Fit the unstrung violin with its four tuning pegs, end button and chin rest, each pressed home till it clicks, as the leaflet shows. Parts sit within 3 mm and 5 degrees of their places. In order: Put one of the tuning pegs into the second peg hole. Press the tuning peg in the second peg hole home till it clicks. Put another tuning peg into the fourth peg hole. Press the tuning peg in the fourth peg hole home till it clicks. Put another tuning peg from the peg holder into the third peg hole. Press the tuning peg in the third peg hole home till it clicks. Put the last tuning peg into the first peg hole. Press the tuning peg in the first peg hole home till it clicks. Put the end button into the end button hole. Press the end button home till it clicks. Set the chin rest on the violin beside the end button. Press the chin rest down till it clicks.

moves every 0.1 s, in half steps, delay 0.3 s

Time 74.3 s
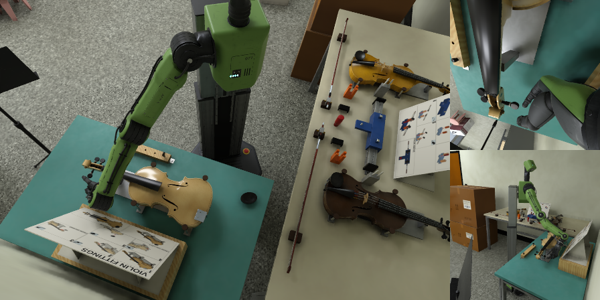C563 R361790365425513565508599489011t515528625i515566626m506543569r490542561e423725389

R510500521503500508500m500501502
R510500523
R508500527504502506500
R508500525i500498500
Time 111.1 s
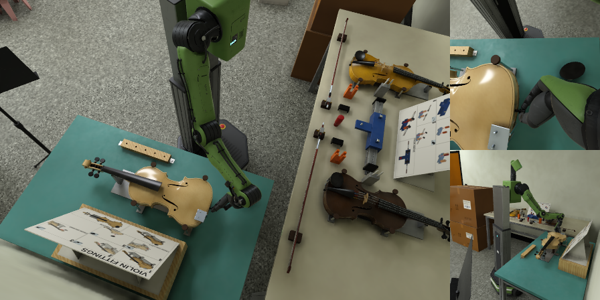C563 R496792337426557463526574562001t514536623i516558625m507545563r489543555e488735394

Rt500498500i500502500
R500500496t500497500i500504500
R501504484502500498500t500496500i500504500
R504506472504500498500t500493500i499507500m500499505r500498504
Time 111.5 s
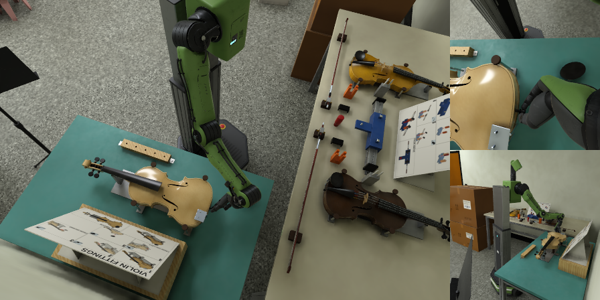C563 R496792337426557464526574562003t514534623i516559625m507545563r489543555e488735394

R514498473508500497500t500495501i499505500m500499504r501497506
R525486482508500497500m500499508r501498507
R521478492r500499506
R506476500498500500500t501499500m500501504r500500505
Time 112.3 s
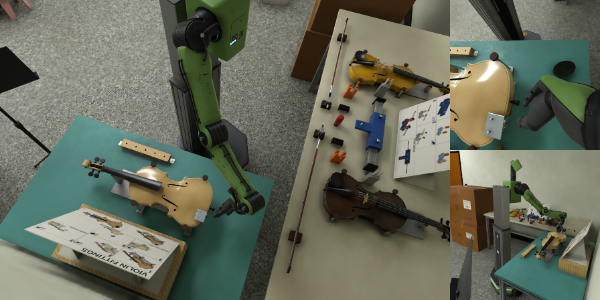C563 R499789332427560466528571565014t515527624i515567625m507544571r490540565e494728388

R477500512494500504500
R473500514496502504500m500500501
hold
R477500512i501497500
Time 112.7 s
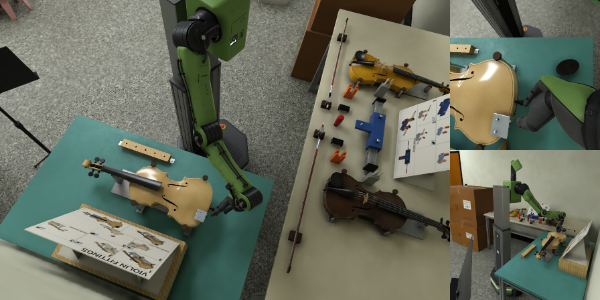C563 R497788332427557462527575561015t515526624i514569625m506543573r490541566e489732391

hold
R486500505
R496502502506500502500i501496499
R506502496510500501500
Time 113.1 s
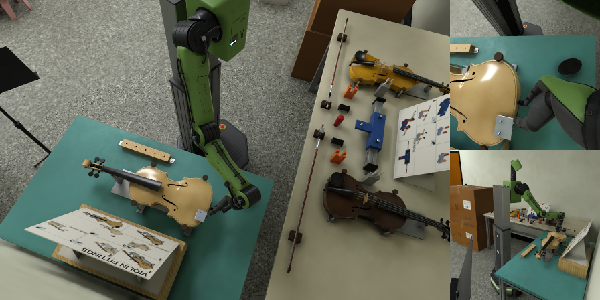C563 R495788333426555462527576559015t515526624i514569626m506543574r490541566e487734393

R513502493510500499500i501496499
R517500491508498499500i501497500
R514500495504498498500i500500501
R508500499i500501500
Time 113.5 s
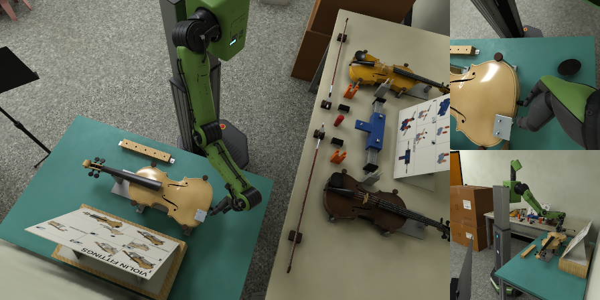C563 R496788333426557465527574562014t515526624i515567625m506543574r490541566e489732391

Ri499502500
hold
R502500498t500496500i499505500
R509498485494496496500t500487500i500513500
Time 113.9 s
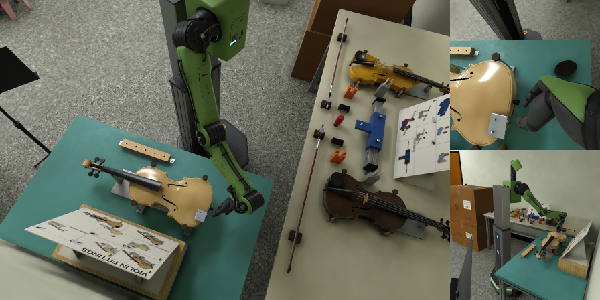C563 R498789332427559466527572564013t515526624i516566626m506543574r490541566e492729389

R514496471491494491500t500479500i500521500
R515490463485492491500t500482500i500518500
R515484463483492489500
R514480475485494493500
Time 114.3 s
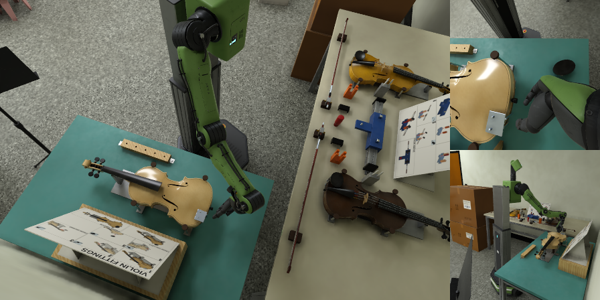C563 R499789331428559464528572563020t515522624i515572625m506543574r490541566e493729389

R511478489488498495500
R506486498
hold
hold
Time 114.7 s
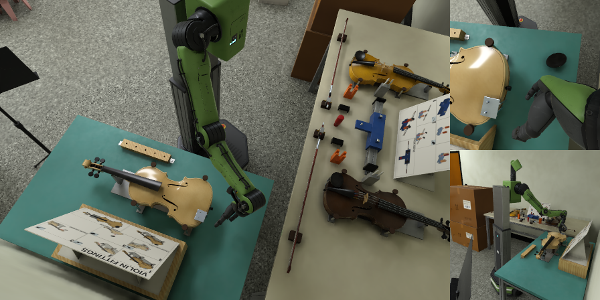C563 R503785323434559453530577556047t515504624i515589625m506543574r490541566e492729388

R500500500498500500500 B500500501
B498500508
R500500502500500500500 B495500522
R502498502 B491500538
B488499552
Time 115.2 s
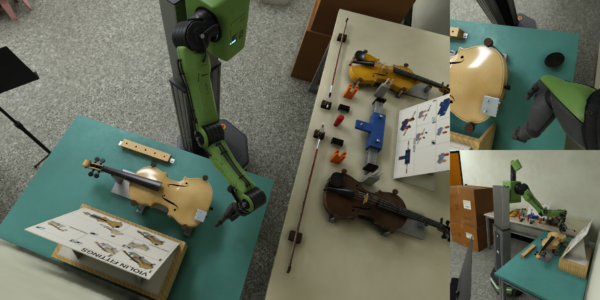C563 R503784323435559453530578555047t515504624i515589625m506543574r490541566e491730389

R504498502 B486499563
B485499570
B484499573
B484499573
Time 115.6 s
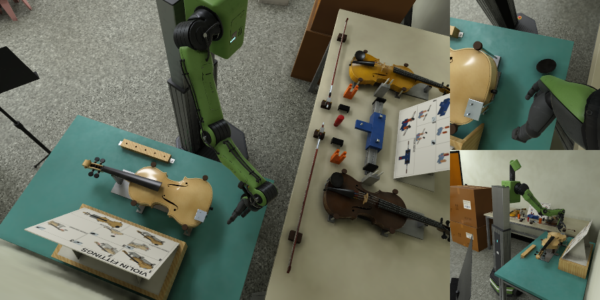C563 R517784327440559446525578557047t515504624i515589625m506543574r490541566e498730392

B485499568
B486499561
B488499550
B492500536
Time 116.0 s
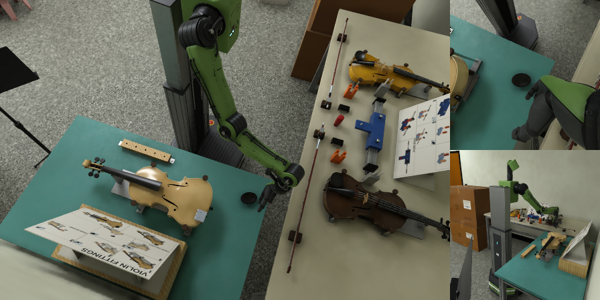C563 R546784340452559435513578561047t515504624i515589625m506543574r490541566e514730399

B496500520
R500502498
R498502498
R498500498
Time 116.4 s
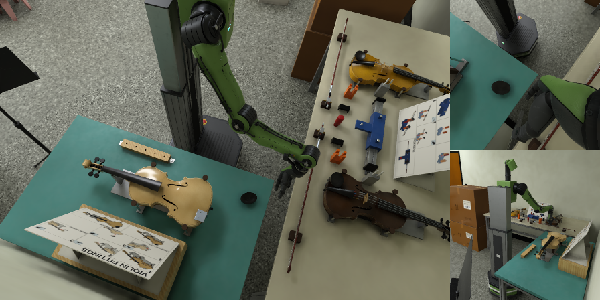C563 R564784354463559428503578562047t515504624i515589625m506543574r490541566e523730407

hold
hold
hold
hold
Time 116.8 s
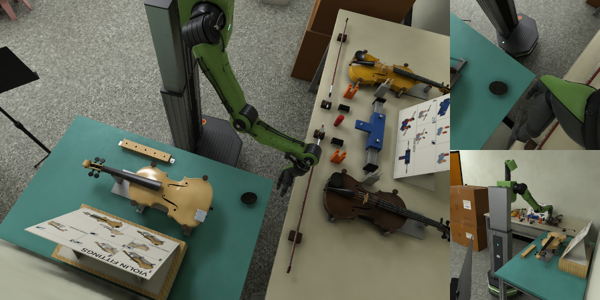C563 R565784354464559428502578562047t515504624i515589625m506543574r490541566e523730407

R500494500
R500486500e500488500
R500484500e500482500
hold
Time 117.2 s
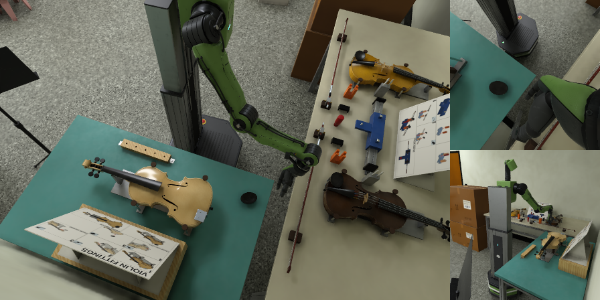C563 R565784354464559428502578562047t515504624i515589625m506543574r490541566e523730407

hold
hold
R500500500
hold
